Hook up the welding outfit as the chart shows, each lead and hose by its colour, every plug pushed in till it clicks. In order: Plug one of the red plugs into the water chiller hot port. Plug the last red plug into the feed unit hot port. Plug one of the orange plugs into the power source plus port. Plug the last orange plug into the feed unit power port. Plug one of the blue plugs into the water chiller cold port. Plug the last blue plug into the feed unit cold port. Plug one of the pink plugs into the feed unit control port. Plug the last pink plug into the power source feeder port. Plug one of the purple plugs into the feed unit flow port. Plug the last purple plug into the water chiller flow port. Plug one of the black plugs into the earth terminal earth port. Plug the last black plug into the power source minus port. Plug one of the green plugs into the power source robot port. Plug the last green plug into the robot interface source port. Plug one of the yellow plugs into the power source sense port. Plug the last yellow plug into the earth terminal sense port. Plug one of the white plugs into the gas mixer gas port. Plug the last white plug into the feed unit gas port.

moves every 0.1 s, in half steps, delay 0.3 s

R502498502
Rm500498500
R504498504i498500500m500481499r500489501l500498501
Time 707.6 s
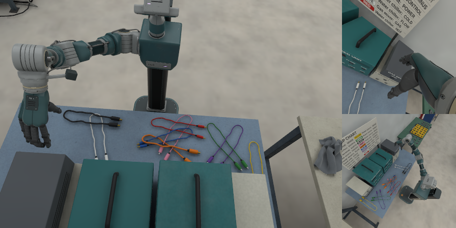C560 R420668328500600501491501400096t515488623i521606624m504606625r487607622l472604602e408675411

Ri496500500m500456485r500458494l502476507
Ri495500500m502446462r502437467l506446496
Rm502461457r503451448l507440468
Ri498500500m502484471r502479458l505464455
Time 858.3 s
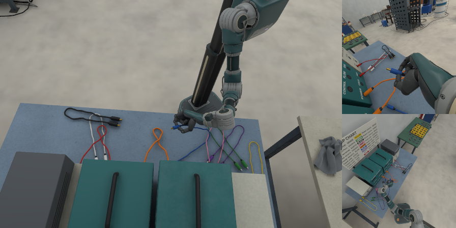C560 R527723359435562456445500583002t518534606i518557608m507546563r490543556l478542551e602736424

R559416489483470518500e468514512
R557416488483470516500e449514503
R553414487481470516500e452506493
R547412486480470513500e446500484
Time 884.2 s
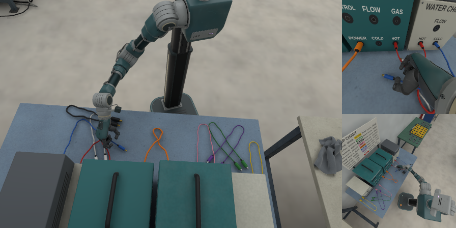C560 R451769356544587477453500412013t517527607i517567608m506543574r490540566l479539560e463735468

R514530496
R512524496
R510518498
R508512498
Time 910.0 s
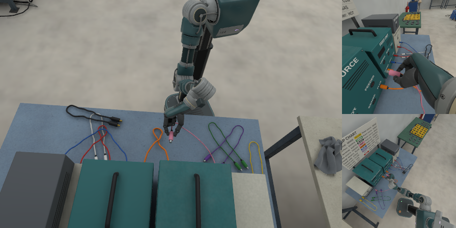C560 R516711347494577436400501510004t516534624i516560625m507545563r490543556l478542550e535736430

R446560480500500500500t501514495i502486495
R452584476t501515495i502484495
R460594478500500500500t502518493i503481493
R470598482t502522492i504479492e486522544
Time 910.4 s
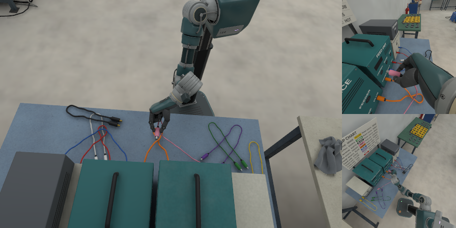C560 R501707346494578437400500509004t516534625i516561625m507545562r490543556l478542550e534734426

R476596484500500500500t503524490i505476490
R482580480t503527489i505473488
R488558472t503530487i506471486
R494532462
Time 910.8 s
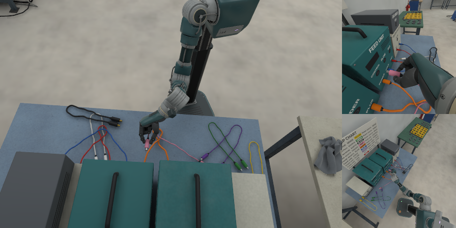C560 R492729340495578438400501509004t516534624i516561626m507545563r490543556l478542550e531740437

R498514456
R500504460
R500502470t503527488i505474488
R500500484t501519493i503482493m500500499
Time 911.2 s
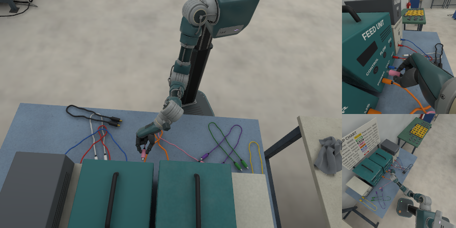C560 R489740333495578438400501509004t517534624i516560625m507545563r490543556l478542550e531738434

Rt501513495i502486495
Rt501513496
hold
Ri502486495m500500501
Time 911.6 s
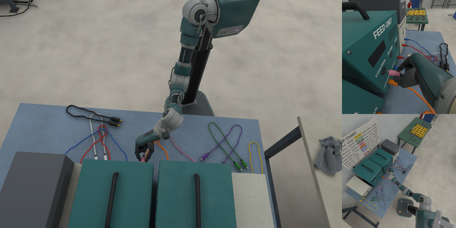C560 R489741327495578438400501509004t517534624i515561625m507545562r490543556l478542550e531737431

hold
hold
R502498504
hold
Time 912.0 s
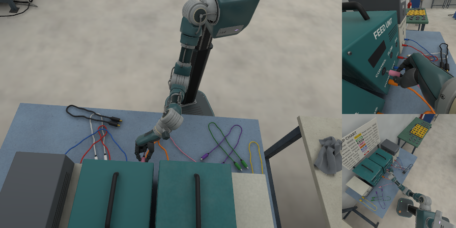C560 R489741327495578438400501509005t516533625i516560625m507545562r490543556l478542550e531737431

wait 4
R500498502500496500500
R498498500498492500500
R496498498496490502500
R498498498498490502500
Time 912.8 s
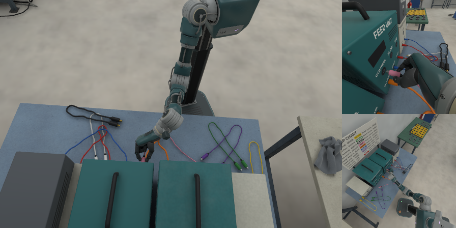C560 R489741327496578438400501508005t516533625i516560625m507545563r490543556l478542550e531737431

R498498496498494500500
R500498494
R500498498500498500500
hold
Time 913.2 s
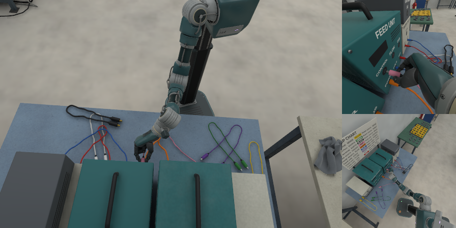C560 R488741326499577436400500502005t516533625i516560625m507545563r490543556l478542550e529737432

hold
hold
R502498502
hold
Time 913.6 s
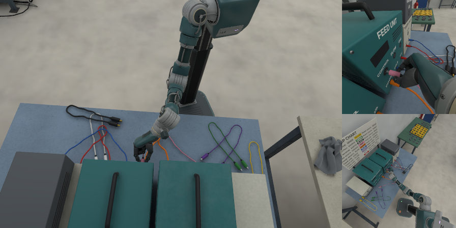C560 R488741326500577437400500501005t516533625i516560625m507545563r490543556l478542550e529737432

hold
R502498500
R502498496
R500498494
R500498494
R500498496
R502498496t502517494i503485495
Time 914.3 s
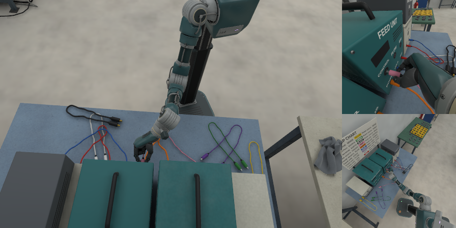C560 R488741325500577436400500501005t516533625i516560625m507545563r490543556l478542550e529736431

Rt502520493i503482493
Rt503522492i504480492
Rt503525490i504477490
Rt504528488i505474488
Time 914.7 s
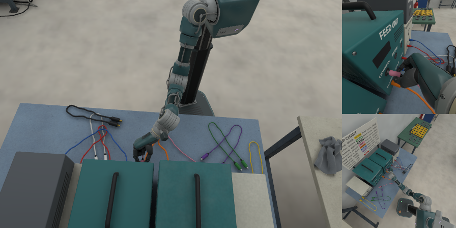C560 R488741324500577437400500501005t516533624i516560625m507545563r490543556l478542550e529736430

Rt504529487i503470486
hold
Ri506471486
Rt506529487
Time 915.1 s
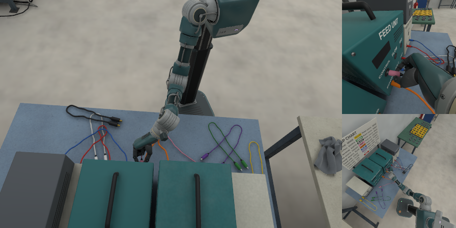C560 R488741324500577437400500501004t515534624i516560625m507545563r490543556l478542550e529736430

hold
hold
R504498498500504500500
R506498494e498494490
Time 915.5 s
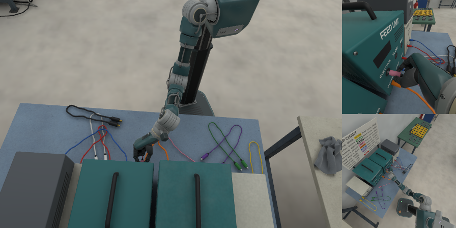C560 R488741324500577437400500501004t516534624i515560625m507545563r490543556l478542550e529736430

R506498492498504500500
R504498490
R506498488
R506498486500500500500
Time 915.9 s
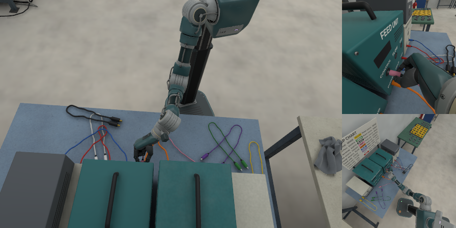C560 R488741323498578437400500503004t516535624i515560625m507545563r490543556l478542550e529735429

R506498484
R506498482
R508500480
R508500480
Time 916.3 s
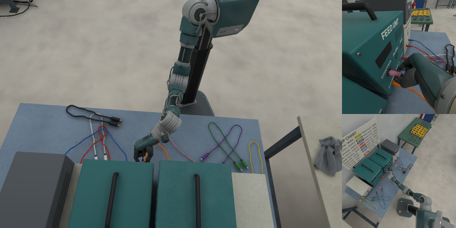C560 R488741322497578437400500505003t514535624i515561625m507545563r490543556l478542550e529734428

Rt504529487
hold
hold
hold
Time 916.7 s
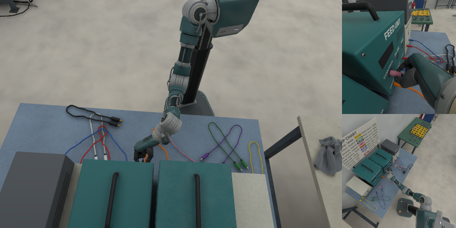C560 R488741321497578437400500505003t514535624i515561625m507545563r490543556l478542550e530734426

R502500498
R500498508t505522491i504477490
R500498508t501508498i501492498
Rt499500500i500501500
Rt499499500i500501500
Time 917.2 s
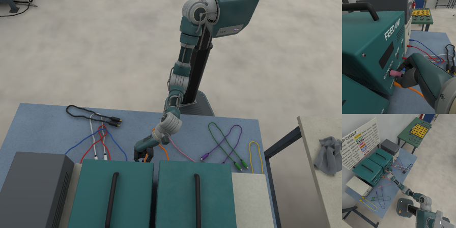C560 R489741321497577437400500504003t514535624i515561625m507545563r490543556l478542550e529734427

Rt499499500i500501500
Rt500498500i500501500
Rt500493500i500505500m500500502r500499501l500499501
Rt501490500i500507500m500501504r500499502l500499503
Rt502493500i500504500m500499505r500498506l501498506
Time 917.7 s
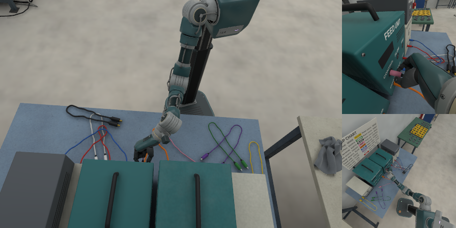C560 R489741321498577437400500504007t513533624i515564626m507545563r490543556l478542550e529735428

Rm499500506r500499504l500500504
Rm499499505r500497504l500500502
Rr500498503l500500502
R502496504m500500502r500499503
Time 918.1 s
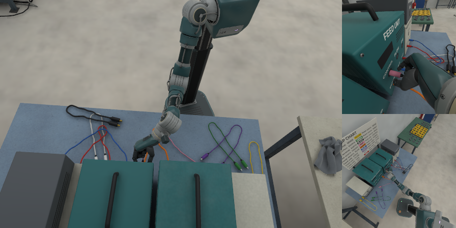C560 R488741322498577437400500504018t514524624i515570626m507545567r490541560l478540555e529735428

R502486512m500500502
R502474524r500501502l501500502
R504464536m500500502
R504462548
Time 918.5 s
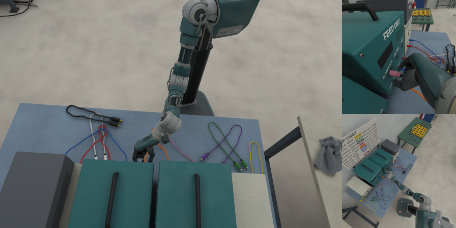C560 R488741322498577437400500504018t515524624i515570626m506544571r490539563l478540557e529735428

R504466562m500499501r500500501
R503472576l500499501e492522544
R505478590e492526556
R505484596e496526562
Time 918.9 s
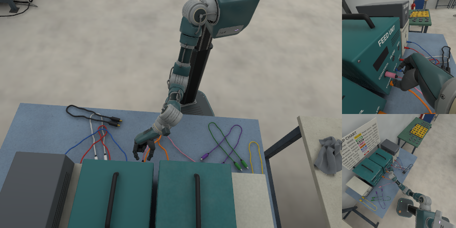C560 R489733330498577436400500504018t515524624i515570626m506544574r490540565l479540559e529738433

R505488586e498522556
R504490568
R504494538
R502498514
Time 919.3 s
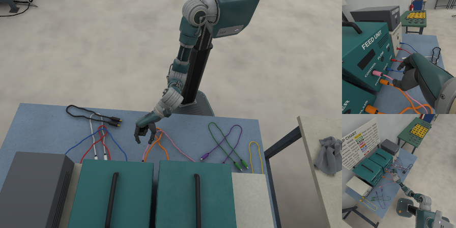C560 R489729348498577436400500504018t515524624i515570626m506543574r490540566l478539560e529743445

hold
hold
R520504500500490500500
R540512494502480500500e486504518
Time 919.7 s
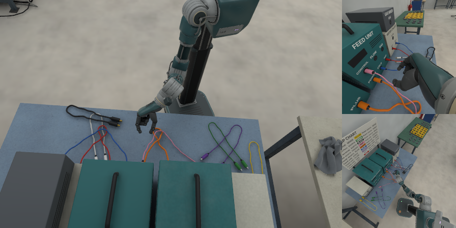C560 R490728355498577436400500504018t515524624i515570626m506543574r490540566l478539560e529744448

R558518490502472500500e482504522
R566522486504468500500e484504522
R572526484504464502500e482502522
R572528484504464502500e482500520
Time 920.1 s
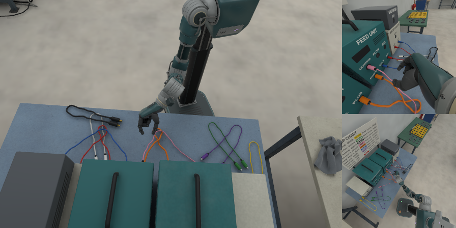C560 R495730354503578437400500495018t515524624i515570626m506543574r490540566l478539560e527745451

R572530486504464500500e488502518
R572532486504464500500e494502514
R572534484502464502500e494502510
R572534482502464502500e492500506
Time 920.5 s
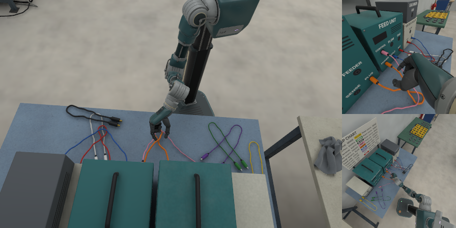C560 R511736350518580443405500470018t515524624i515570626m506543574r490540566l478539560e524745455

R572534484502464502500e492498502
R572532484504464502500e492496496
R572530484504466502500e492496492
R570532482502468502500
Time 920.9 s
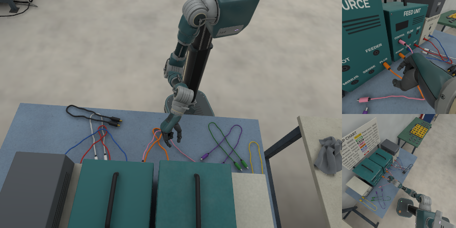C560 R526744347531582451416500446018t515524624i515570626m506543574r490540566l478539560e523745456

R564542480500474502500
R558550476500480502500
R546554476
R534550480500496500500
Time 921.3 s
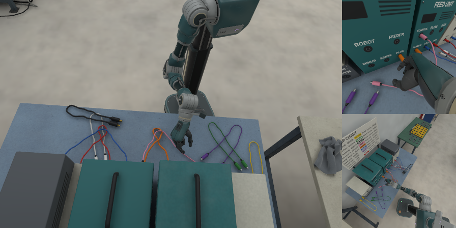C560 R541751343540583462431500427018t515524624i515570626m506543574r490540566l478539560e523744454

R518530490
hold
hold
hold
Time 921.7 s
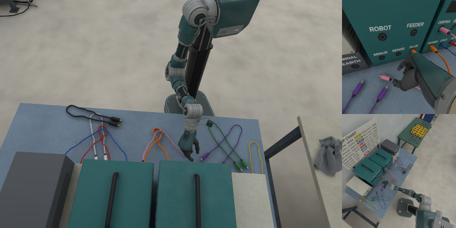C560 R550762338542584466437500423018t515524624i515570626m506543574r490540566l478539560e527745452

hold
hold
R506510498
R512522494
R516532490
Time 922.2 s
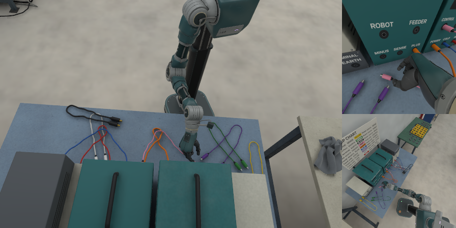C560 R550763338542584465437500423018t515524624i515570626m506543574r490540566l478539560e527745453

R518536486
R518538486e508500490
R518534488e496496486
R514528492e490494486
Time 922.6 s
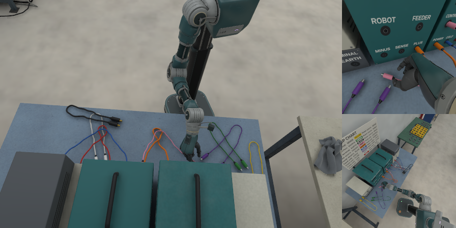C560 R553768336542584465437500423018t515524624i515570626m506543574r490540566l478539560e530745452

R512522494e492494488
R508518496e498498490
R508512496e502498492
hold
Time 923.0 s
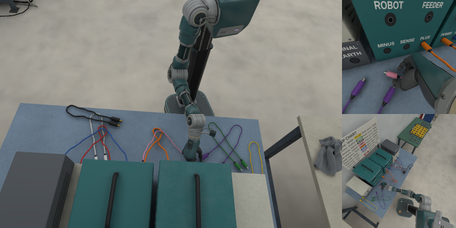C560 R556775333542584465437500423018t515524624i515570626m506543574r490540566l478539560e529744449

hold
Ri500500499
hold
hold
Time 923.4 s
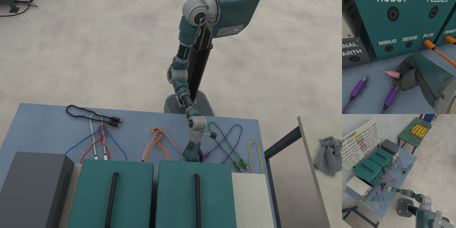C560 R557777332542584465437500423017t515524624i515570626m506543574r490540566l478539560e529744448

Rt500501500i500498500
Rt500504500i500497500
hold
Rt499504500i499497500
R500502502t499504500i500497500
Ri500497500
Rt499504500i500496500
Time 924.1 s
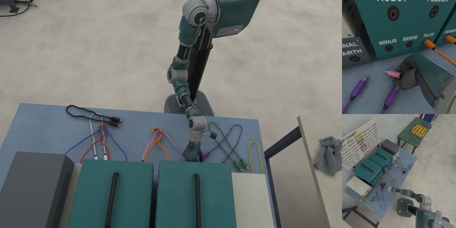C560 R557777332543584465437500423013t516527624i515567625m506543574r490540566l478539560e529744448

Rt499504500
Rt498504500i500496500
Rt498504500i500496500
Rt498500500i500495500
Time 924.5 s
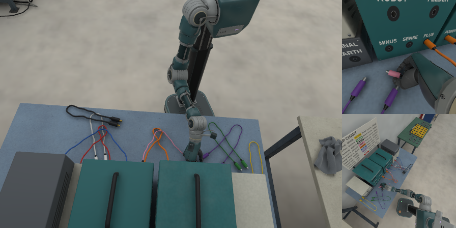C560 R557777332543583465437500423008t517530624i515564625m506543574r490540566l478539560e529744448

Rt499511497i501490497m500500499r500501499l501500499
Rt501523491i504480491m500500497r500500497l501500497
Rt502532485i505473486
Rt502531486i505474487m500500497r500500497l501500497
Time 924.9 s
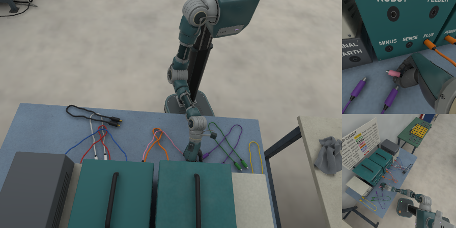C560 R557777332543583465437500423006t516532625i515562626m506543574r490540566l478539560e529744448

Ri504473487m500500497r500500497l501501497
Rm500500497r500500497
Rm500500497r500500497l500500498
Rm500500497r500501497l500500498
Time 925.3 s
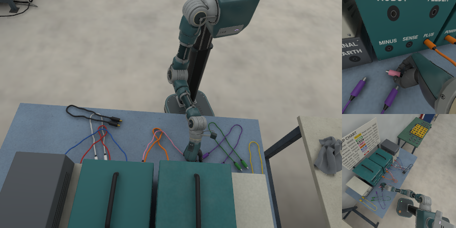C560 R557777332543584465437500423003t517534624i517560625m506543571r490540563l479539557e529744448

hold
R500490504m500500497r500501498l500501498
R500476504
R500452502t502526489i504475489m500501498r500501498l500501499
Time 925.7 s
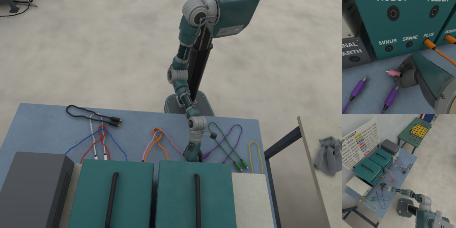C560 R557777332542584465437500423003t517534624i516560625m506543566r490540558l479540553e529744448

R502434504500502500500t502518494i503483494m500501498l500501499
R500418512500504500500t501513496i501488496r499501499
R500410526500508500500m500501499r499502499l500501499
R498410546500514500500t502515495i501486495e504504508
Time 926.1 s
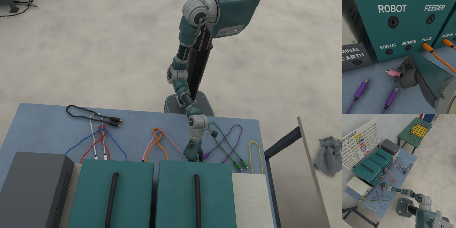C560 R557769332542584465436500423004t516534624i517561625m506544563r490541556l478541551e529744447

R496416560500520500500t502519493i502483494e510506516
R490422562502524500500t503522492i504480493e498502508
R486428556502528500500t503525490i504478491e490498494
R476434540502534502500t503527489i504475489e502496482
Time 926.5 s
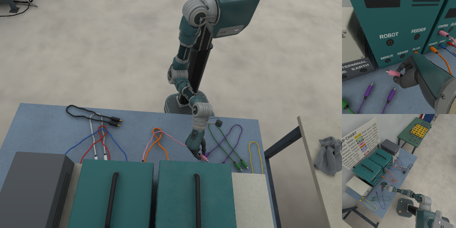C560 R556750340539583461429500430005t516534624i516561625m506545562r490543556l478542550e530744449

R470438524502536502500t504529487i504472486e520494472
R468442514502538500500e526490462
R464448508502538500500
R460464498502538502500
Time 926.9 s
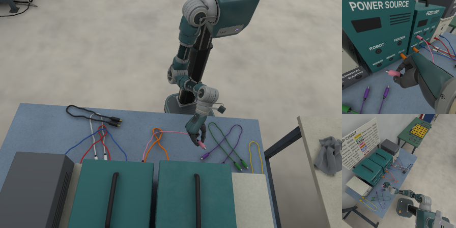C560 R550736349528584454415500448004t516534624i517560625m506545562r490543556l478542550e531744447

R454482488502540502500
R448502478502540500500
R446518472502538500500t503522491i503479491
R444532468502534502500t502514495i502487495
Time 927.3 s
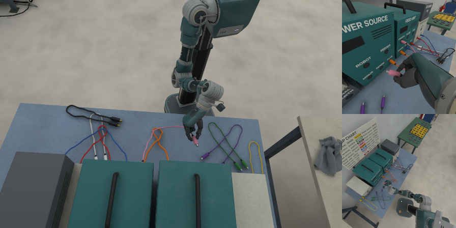C560 R542729348516585449405500470004t516534624i516560625m506545562r490543556l478542550e534742441

R446540464502530502500t502515495e496488478
R456538462502522500500t502518494i503483494
R468532458500514500500t502521492i503480492
R482520456t503524491i504477491
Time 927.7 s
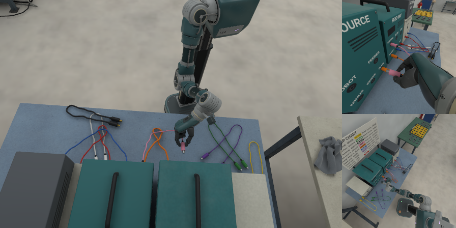C560 R529735340501586448400500499004t517534624i516561625m506545562r490543556l478542550e537739434

R492510456500502500500t503527489i505474489
R498502462t504529487i506472487
R500500470t503526489i505475489
R500500484t502518494i503482494
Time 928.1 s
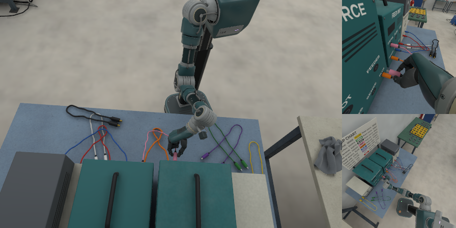C560 R524740332498586449400500505004t517534624i515561625m506545562r490543556l478542550e537737430

Rt501512496i502487496
Rt501513496
hold
R502498502
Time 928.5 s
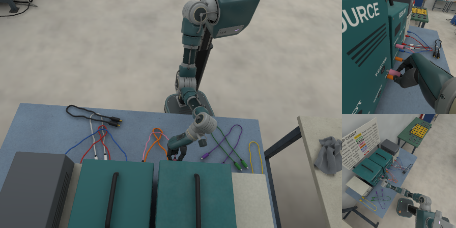C560 R523741326498586449400501505004t517534624i515561625m506545562r490543556l478542550e538734425

R502498498
R504498494
R504500490
R502500490
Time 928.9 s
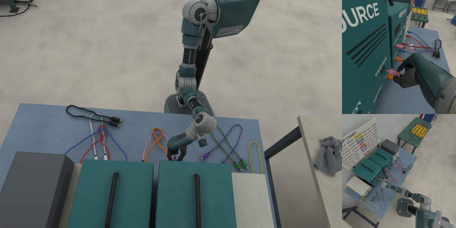C560 R523741326498586449400501505005t517534624i515561625m506545562r490543556l478542550e538733425

R500498490
R500498492
R502498496
R502498496
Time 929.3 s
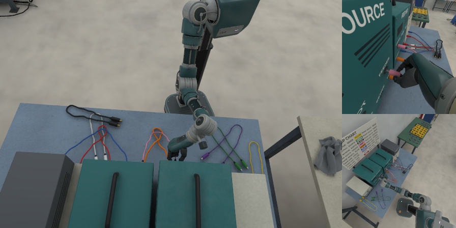C560 R524741323498586449400501505005t517534624i515561625m506545562r490543556l478542550e539732423

Rt502515495i503485495
Rt502518493i503482493
Rt503521492i504479492
Rt503523491i504476490
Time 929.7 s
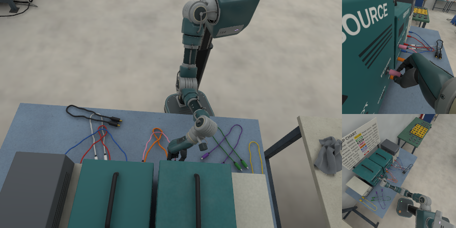C560 R524741322498586449400501505004t516534624i516561625m506545562r490543556l478542550e539731422

Rt504527488i505472487
R502496498498500500500t503528487i502470485
R504496496i501470485
R504496494t506528488i504471486
